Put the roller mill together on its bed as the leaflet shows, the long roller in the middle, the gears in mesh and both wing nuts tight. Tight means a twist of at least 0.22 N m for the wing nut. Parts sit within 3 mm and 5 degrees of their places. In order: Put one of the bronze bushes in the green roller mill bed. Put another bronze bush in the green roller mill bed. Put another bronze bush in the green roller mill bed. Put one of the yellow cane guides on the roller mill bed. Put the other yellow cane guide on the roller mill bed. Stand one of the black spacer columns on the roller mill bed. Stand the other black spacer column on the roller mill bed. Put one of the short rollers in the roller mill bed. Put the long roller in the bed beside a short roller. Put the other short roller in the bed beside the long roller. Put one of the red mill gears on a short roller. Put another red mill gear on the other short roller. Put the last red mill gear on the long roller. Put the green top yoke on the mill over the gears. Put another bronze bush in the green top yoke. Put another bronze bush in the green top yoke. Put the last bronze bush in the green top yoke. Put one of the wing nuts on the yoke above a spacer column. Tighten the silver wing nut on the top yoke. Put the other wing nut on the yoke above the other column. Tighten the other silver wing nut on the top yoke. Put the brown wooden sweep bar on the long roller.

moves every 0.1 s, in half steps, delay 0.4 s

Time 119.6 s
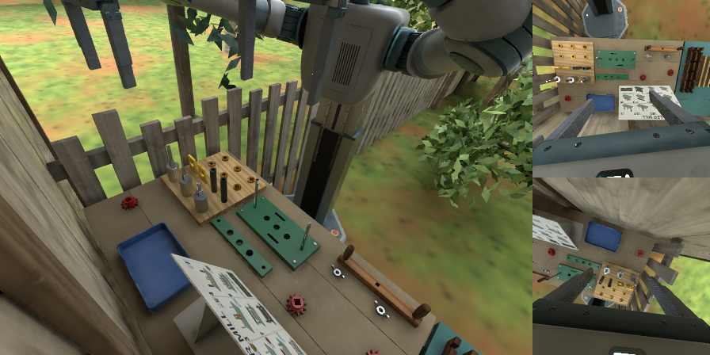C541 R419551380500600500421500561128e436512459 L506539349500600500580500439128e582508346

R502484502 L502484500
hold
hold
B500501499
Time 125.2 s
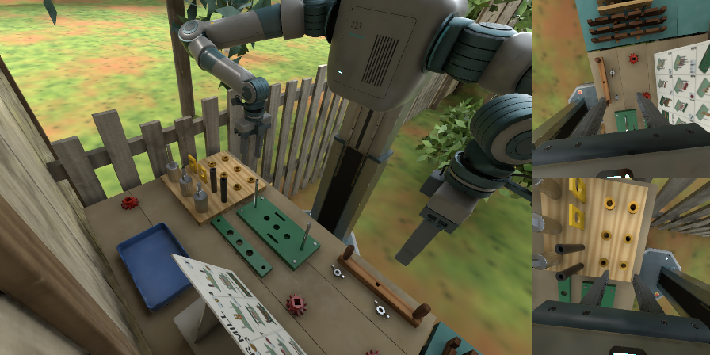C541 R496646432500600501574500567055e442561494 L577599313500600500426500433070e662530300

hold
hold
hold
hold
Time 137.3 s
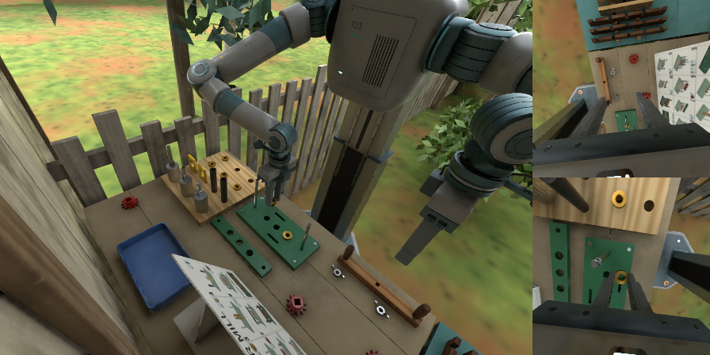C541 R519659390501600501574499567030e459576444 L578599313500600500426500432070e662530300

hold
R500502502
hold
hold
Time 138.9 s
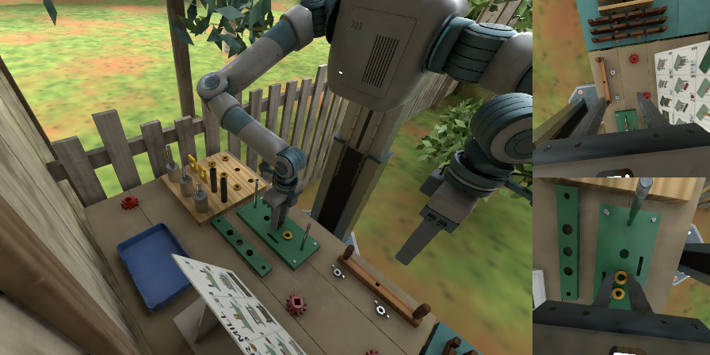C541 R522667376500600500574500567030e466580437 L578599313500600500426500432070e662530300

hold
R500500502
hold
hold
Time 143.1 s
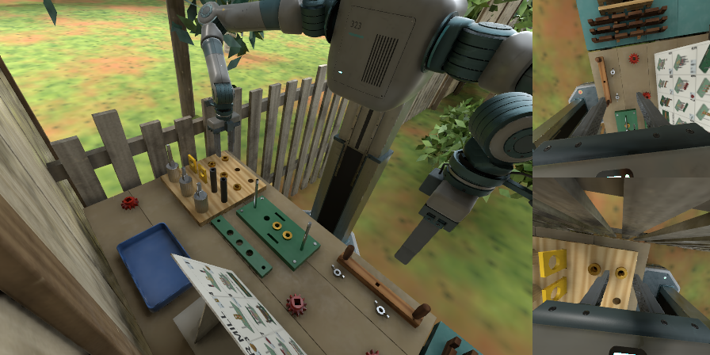C541 R466661467500600500574500567055e450548536 L577599313500600500426500432070e662530300

hold
R502502500
R502518500
R502534502
R502540502
R502534502
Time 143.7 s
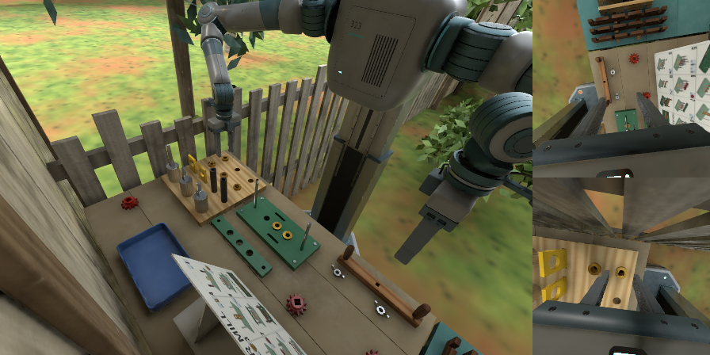C541 R466661466500600500574500567055e449548536 L577599313500600500426500432070e662530300

R502520502
hold
hold
R502498500500500500460
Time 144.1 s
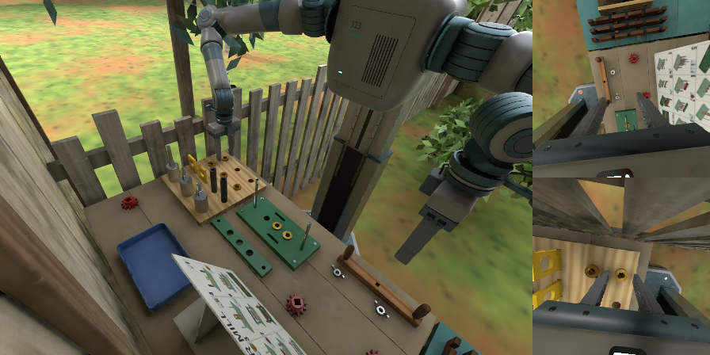C541 R467668466500600500574500567055e449551534 L577599313500600500426500432070e662530300

R502498500500500500460
R502498500500500500460
R502498502500500500490
R502494502500500500490
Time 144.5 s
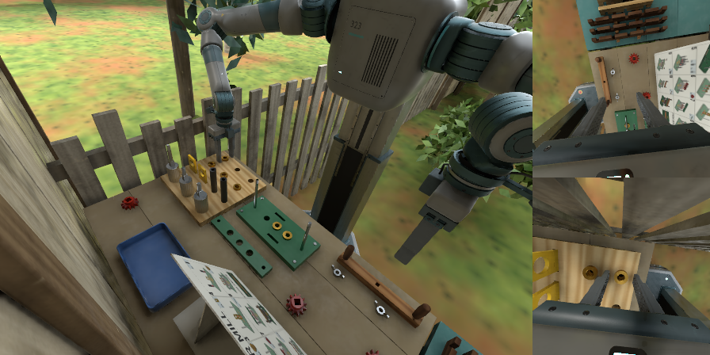C541 R467669467500600500574500567046e449552533 L577599313500600500426500432070e662530300

R502472502500500500490
R507450495
R532448472e488488478
R561462447
R585480426
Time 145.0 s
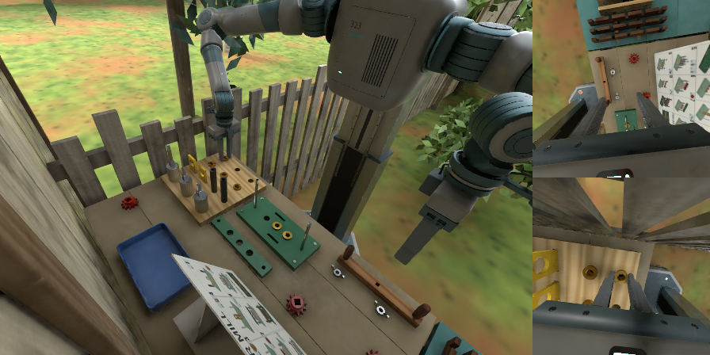C541 R467669467500600500574500567030e449552533 L577599313500600500426500432070e662530300

R594490419
R597494415
R597494417e487556376
R597494417e494556368
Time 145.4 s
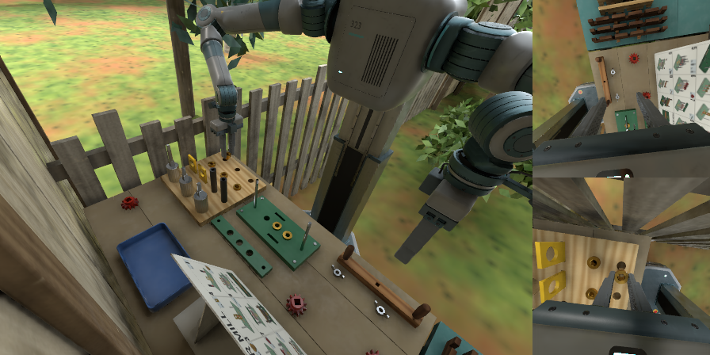C541 R471661462500600500574500567030e448550531 L577598314500600500426500432070e662530300

R595496417e502556365
R591496412e512556364
R589496410e521552361
R582494405
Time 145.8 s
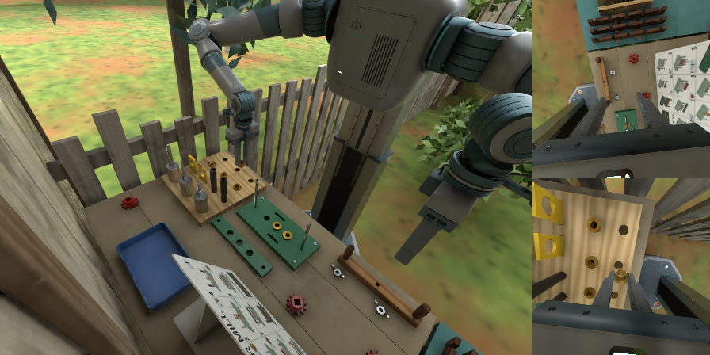C541 R490660445500600500574500567030e444562505 L577599313500600500426500432070e662530300

R574496400
R563494395
R548496387
R522496382
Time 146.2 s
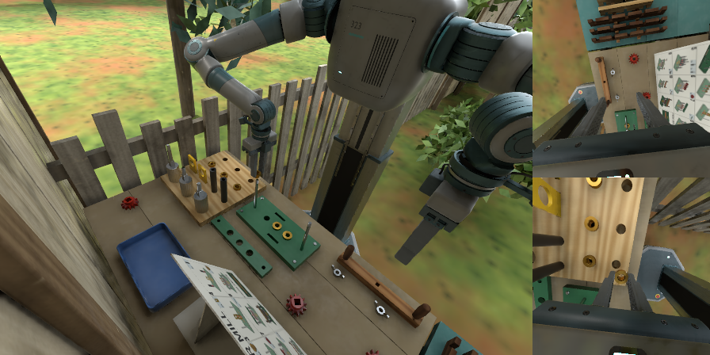C541 R507659429500600500574500567030e446572481 L577599313500600500426500432070e662530300

R498496381e525486408
R481498385
R478504399
R484518434
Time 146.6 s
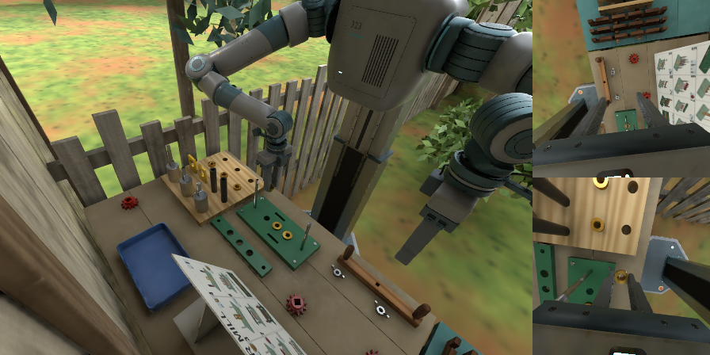C541 R516659411500600501574500567030e452576464 L578599313500600500426500432070e662530300

R492528467
R497522492
hold
hold
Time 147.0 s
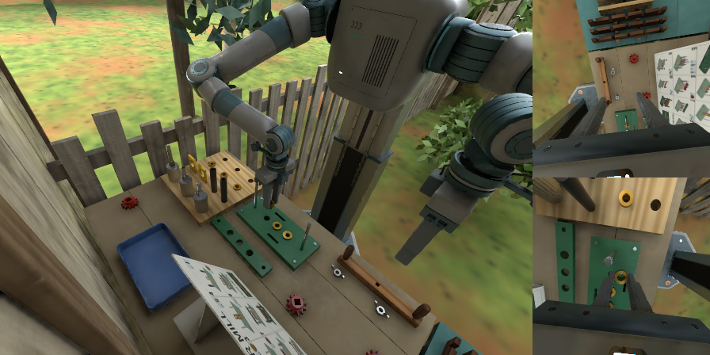C541 R515659390500600501574499567030e456574449 L578599313500600500426500432070e662530300

R500500504
hold
hold
hold
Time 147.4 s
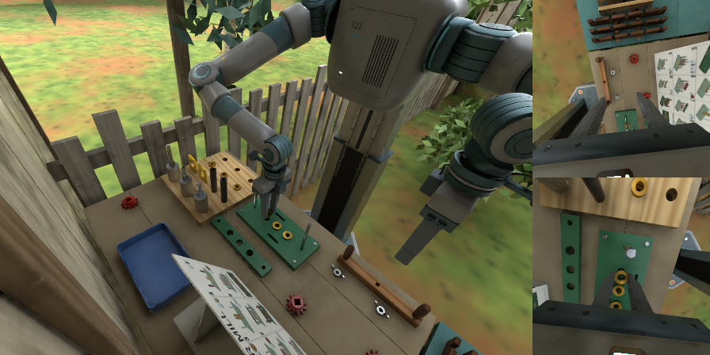C541 R514663385500600500574500567030e458576447 L578599313500600500426500432070e662530300

hold
R500498504
hold
R500498504
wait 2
R500500502
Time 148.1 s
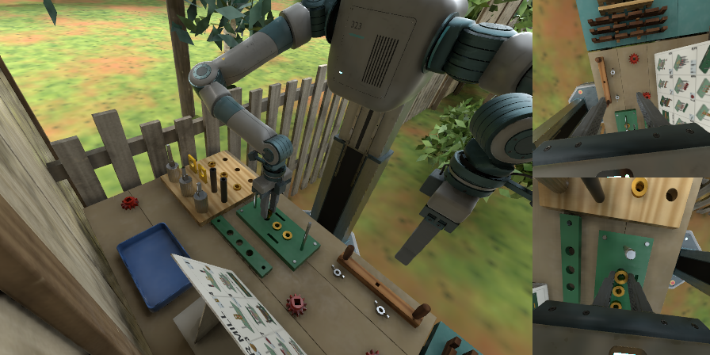C541 R513663386500600500574500567030e458576447 L578599313500600500426500432070e662530300

R500504502
R502510502
R502512502
R502512502
R500512502
R500512502
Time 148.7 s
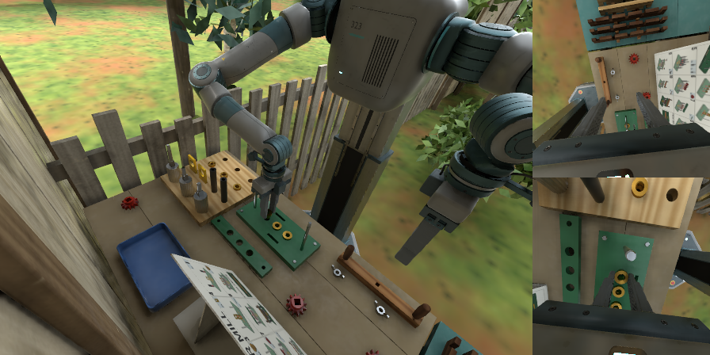C541 R513664386500600500574500567030e458576447 L578599313500600500426500432070e662530300

R500512502
R500512502
R500510504
R500510504
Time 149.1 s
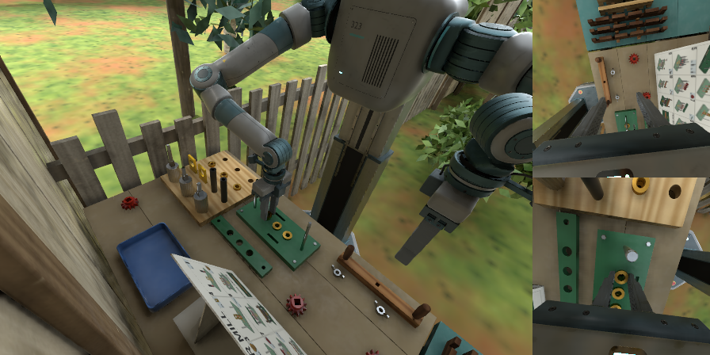C541 R514667386500600500574500568030e459578447 L578599313500600500426500432070e662530300

hold
R500502502
hold
hold
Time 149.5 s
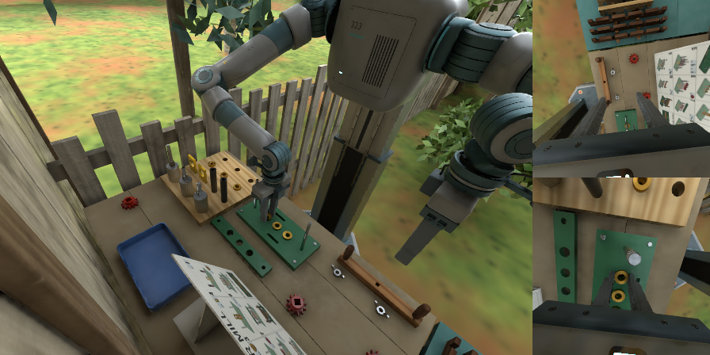C541 R513669386500600500574500567030e459579447 L578599313500600500426500432070e662530300

R500502502500500500515
hold
hold
R502498502
R502482502
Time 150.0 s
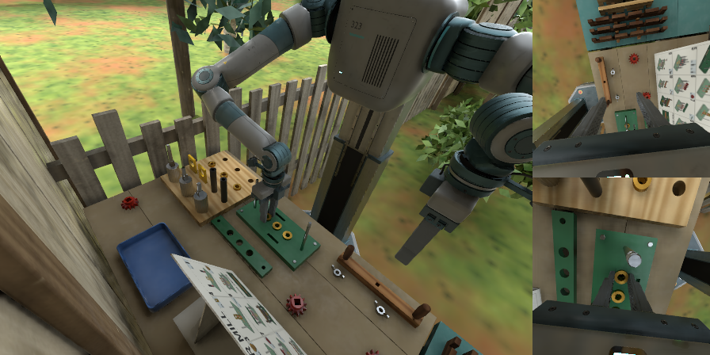C541 R513669386500600500574500567032e459579447 L578599313500600500426500432070e662530300

R502454502
R500420502
R500392502
R500374504
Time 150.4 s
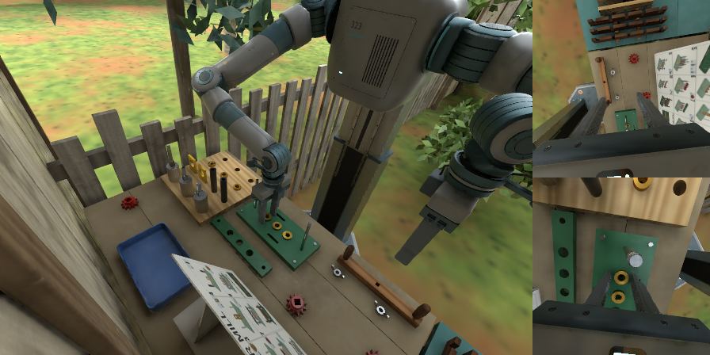C541 R513670386500600500574500567045e459579447 L578599313500600500426500432070e662530300

R498366504
R484370512500500500487e470420496
R462382528
R436412549502500500500
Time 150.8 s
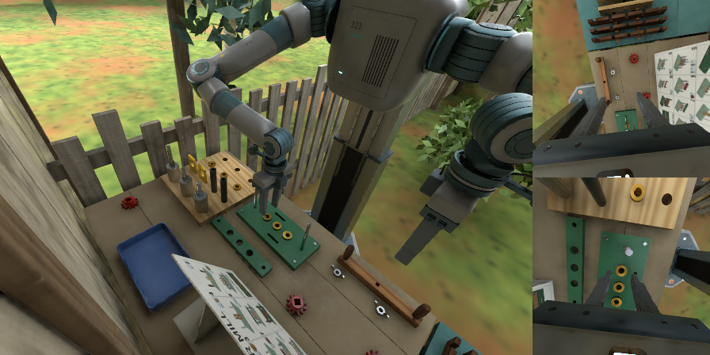C541 R513652386500600500574500567045e455571446 L578599313500600500426500432070e662530300

R414452564
R398486575
R390508578
R390516578
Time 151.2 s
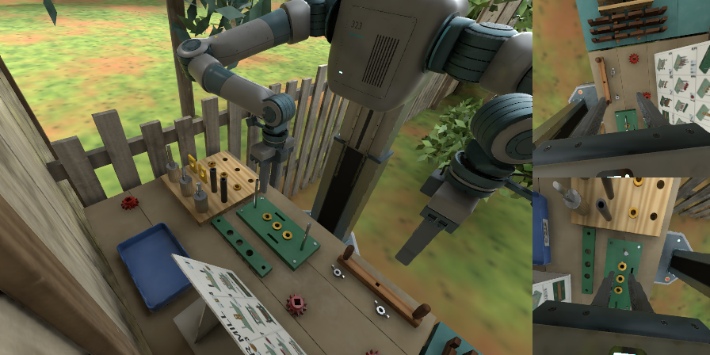C541 R508631389500600499574501567032e448557450 L578599313500600501426500432070e662530300

R390520578e477482622
R390520578e484478619
R390518578
R390520578
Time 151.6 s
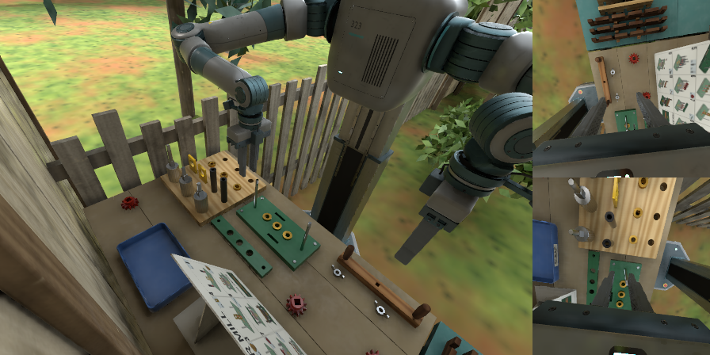C541 R491630401500600500574500568032e442553466 L577599313500600500426500432070e662530300

R390520578
R396526574
R403536569
R425548554
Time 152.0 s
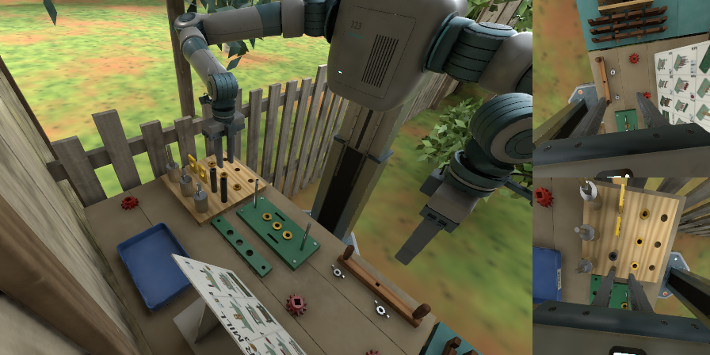C541 R469634416500600500574500568032e439549494 L578599313500600500426500432070e662530300

R456554533
R482544514e502510500
R496524503e501508494
R500506500e499500494
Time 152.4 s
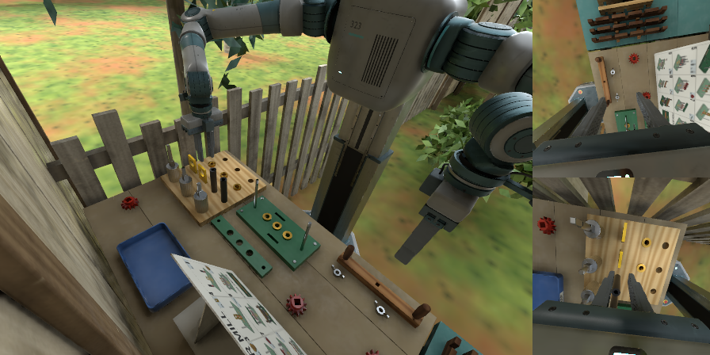C541 R451641429501600500574499568032e441549509 L577599313500600500426500432070e662530300

hold
hold
hold
hold
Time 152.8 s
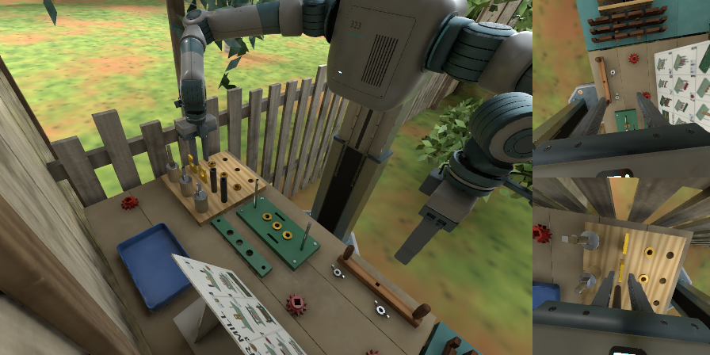C541 R449647430500600500574500568032e441550510 L577599313500600500426500432070e662530300

hold
R502498500
hold
R502498500
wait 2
R502514502
R502532502
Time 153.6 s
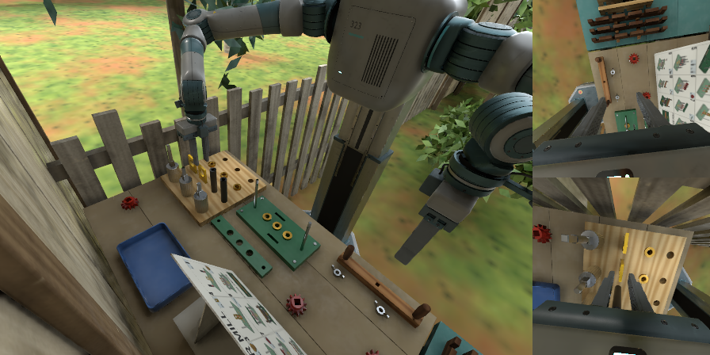C541 R449647430500600500574500567032e441550510 L577599313500600500426500432070e662530300

R502546502
R502548502
R502540502
R502530502
R502516502
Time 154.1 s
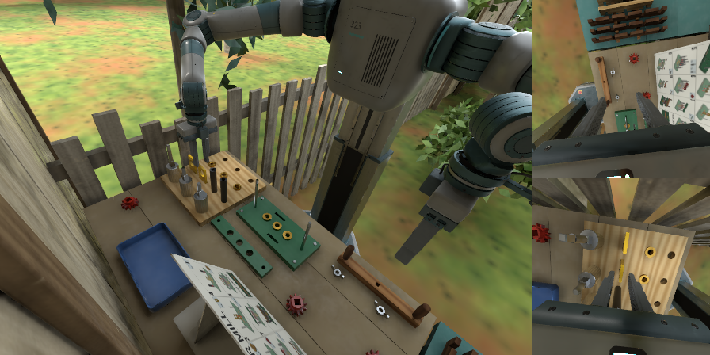C541 R449650430500600500574500567032e441553509 L577599313500600500426500432070e662530300

hold
hold
R502498502500500500468
hold
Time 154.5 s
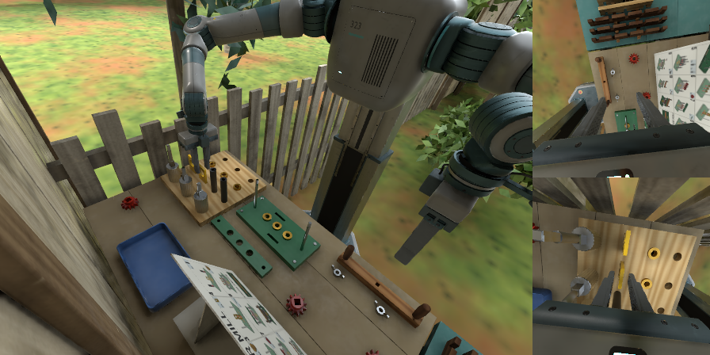C541 R449657430500600500574500567032e442556508 L577599313500600500426500432070e662530300

hold
hold
R500494502
R500472502
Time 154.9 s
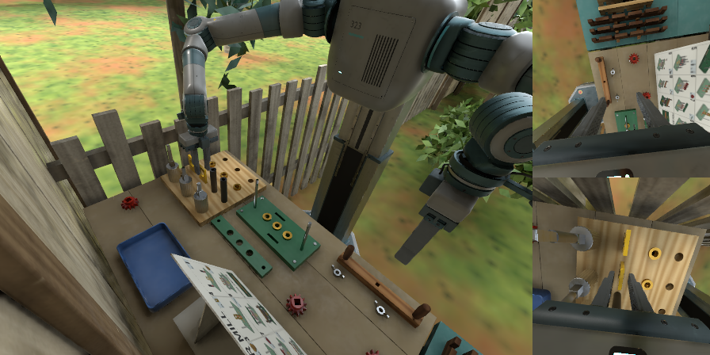C541 R449658430500600500574500567014e442556508 L577599313500600500426500432070e662530300

R502444500
R506412499
R517392496
R540392489e490456497
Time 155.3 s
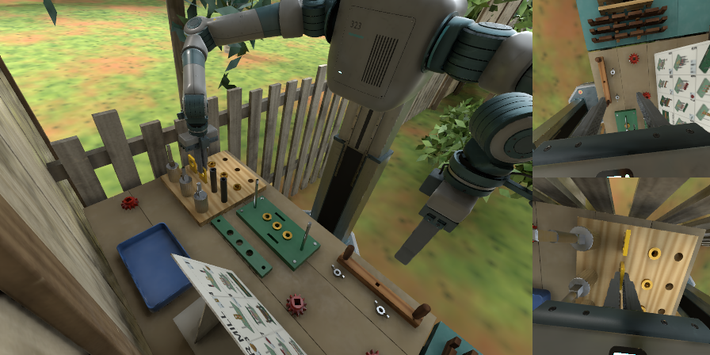C541 R449657430500600500574500568007e442555508 L577599313500600500426500432070e662530300

R567408480e489466476
R593440467e488484448
R606468456
R608486440500500500500
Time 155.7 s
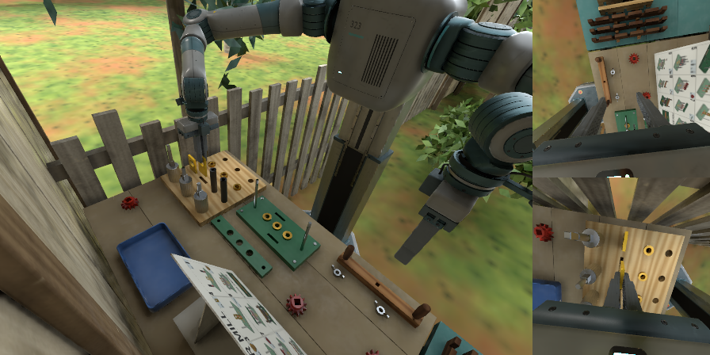C541 R452639429500600500574500567007e441548510 L577599313500600500426500432070e662530300

R603494430
R598496419
R593496412
R589496410e518520367
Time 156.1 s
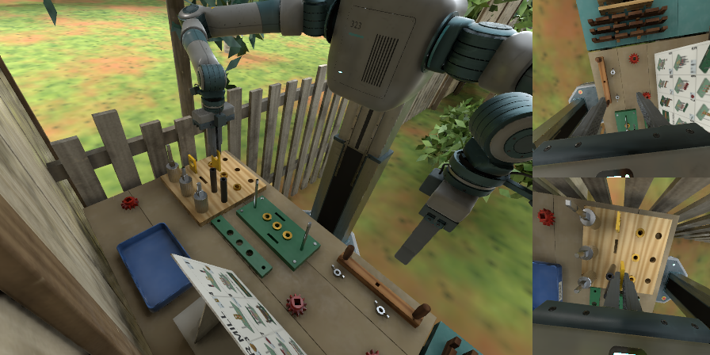C541 R469631421500600500574500567007e439547499 L577599313500600500426500432070e662530300

R586496407e524516368
R582494405
R580494405
R578494403
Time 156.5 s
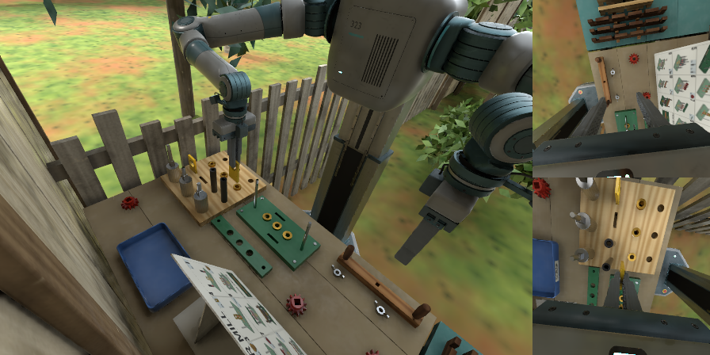C541 R486631406500600501574500567007e440552476 L577599313500600500426500432070e662530300

R578496405
R578502405
R573512410
R564534423
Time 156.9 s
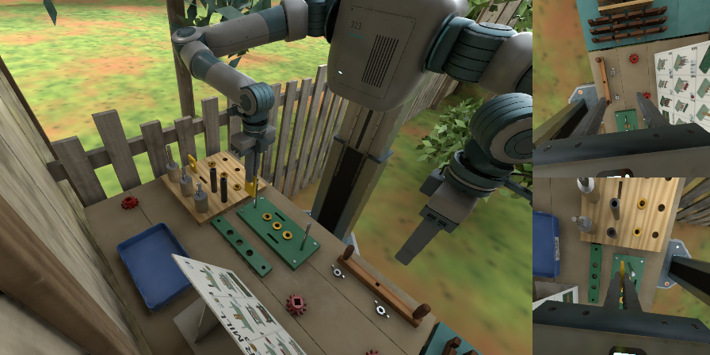C541 R500631388500600501574500567007e447555452 L578599313500600500426500432070e662530300

R552556440
R535574462
R519580478
R507570493
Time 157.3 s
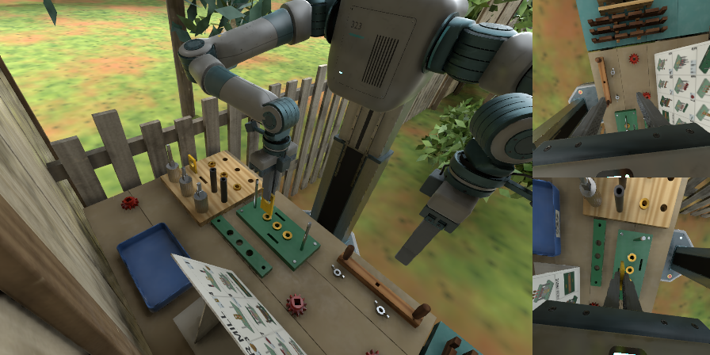C541 R514633371500600501574500567007e457558433 L578599313500600500426500432070e662530300

R502552500
R500528502
hold
hold
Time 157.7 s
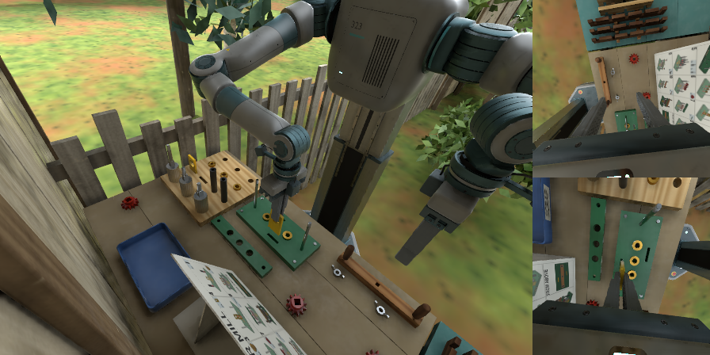C541 R518647365500600501574500567007e464567429 L578599313500600500426500432070e661530300

hold
hold
R500498504
hold
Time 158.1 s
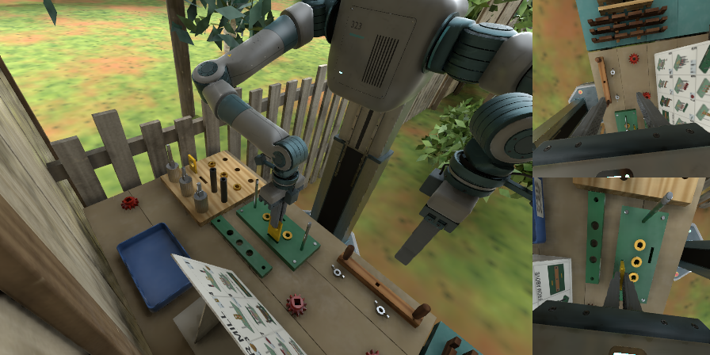C541 R518651364500600500574500567007e465569429 L578599313500600500426500432070e662530300

R499498506
hold
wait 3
R500502502
R500508502500498500500
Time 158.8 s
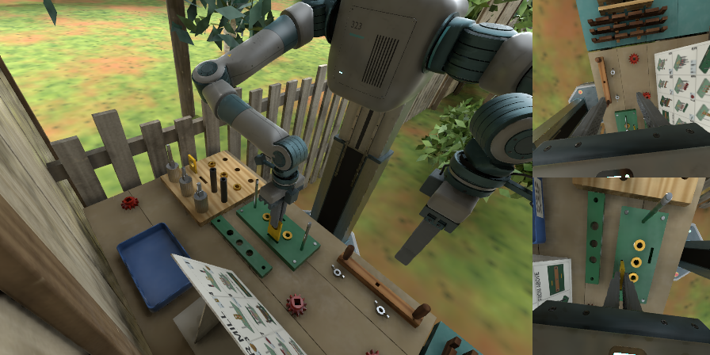C541 R518651365500600500574500567007e465569429 L578599313500600500426500432070e662530300

R500512502
R500512502
R500510502
R500510502
R500512502
R500512504
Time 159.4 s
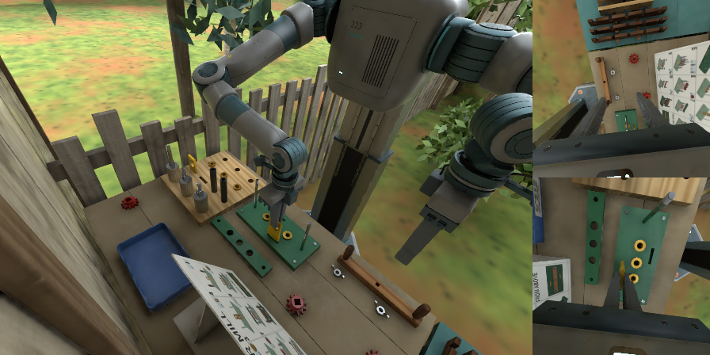C541 R518652365500600500573500568007e465570429 L578599313500600500426500432070e662530300

R500512504
R500512504
R500512502
hold
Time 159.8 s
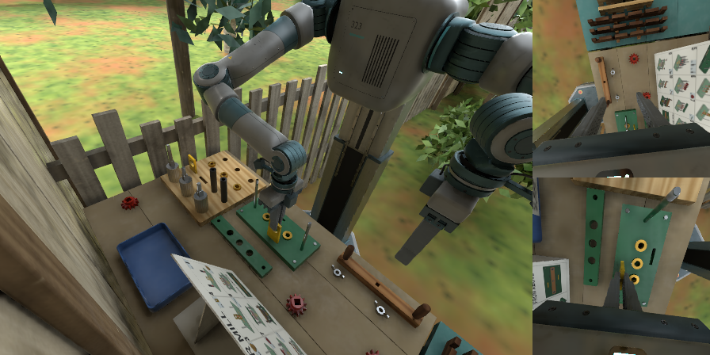C541 R518655365500600500573500568007e465571430 L578599313500600500426500432070e662530300

hold
R502500504500500500515
hold
R500496502
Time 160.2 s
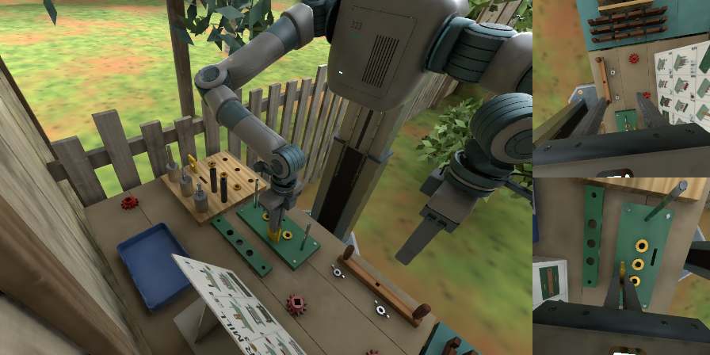C541 R518657365500600500573500568007e466572430 L578599313500600500426500432070e662530300

R500472502
R500442504500500500510
R488412515
R470400531e455436521
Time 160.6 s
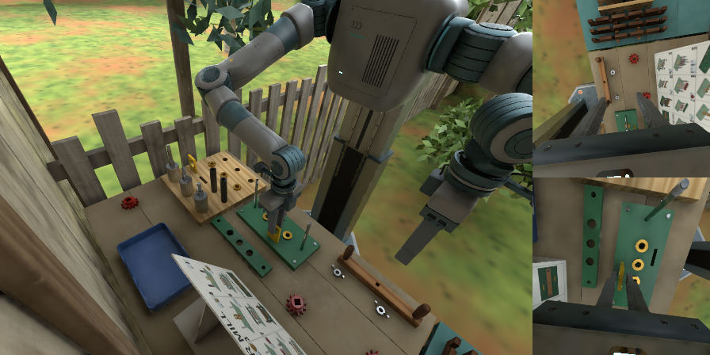C541 R518658365500600500573500568022e466573430 L578599313500600500426500432070e662530300

R443418556
R422450577500500500500
R408478592
R404492595
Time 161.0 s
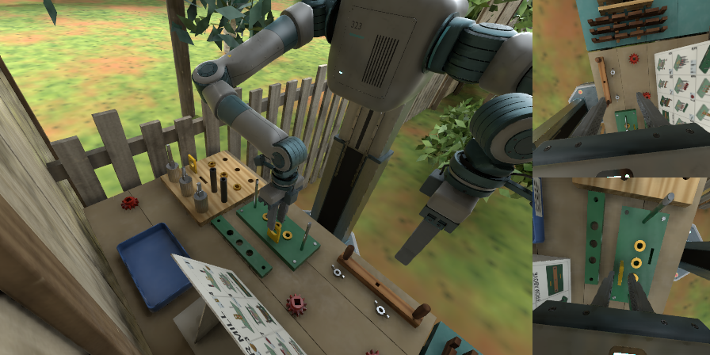C541 R517647366500600500573500568032e462565431 L578599313500600501426500432070e662530300

R404496595
R404498595
R404500595
R402500597
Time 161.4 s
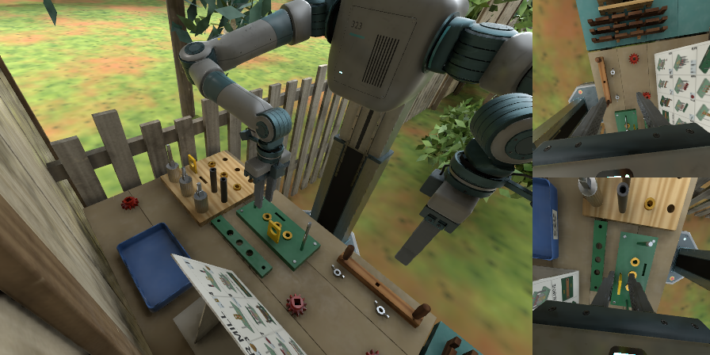C541 R503638379500600500573500568032e450559448 L577599313500600501426500432070e662530300

R402500597e473474624
R402498597e480468620
R402498595
R404498595
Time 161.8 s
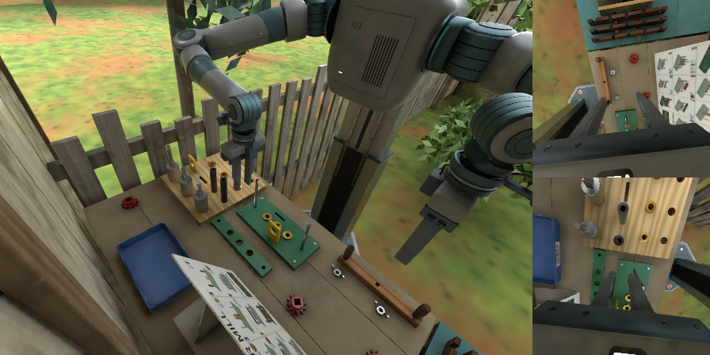C541 R486638396500600500573500568032e442556471 L578599313500600501426500432070e662530300

R404500595
R404500595
R404500595
R404500595500502500500e515474596
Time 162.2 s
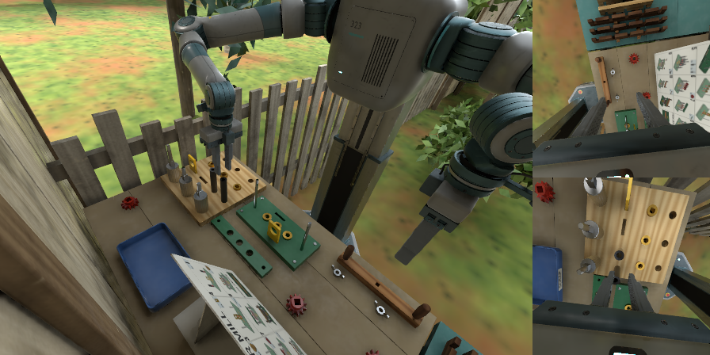C541 R468638413500600500573500568032e439550494 L577599313500600500426500432070e662530300

R409510590e516480583
R416522583e516488566
R443538560e512502538
R468546532
